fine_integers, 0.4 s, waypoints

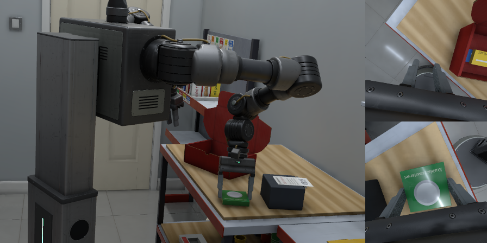R 330 -296 33, -20 -21 -96, -74 68 0, 83. L 479 181 148, 26 1 -97, 2 -100 0, 30. Base. Camera -795 -1184 599, 68 70 -23, 73 -68 8
33023,-29552,3350,11540,-26230,1702,8330,47946,18109,14758,-31087,-300,-4137,3015,0,0,0

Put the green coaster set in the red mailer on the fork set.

34848,-27930,11177,16993,-23419,2478,7703,47928,18124,14768,-31086,-299,-4141,3015,-1,0,-1
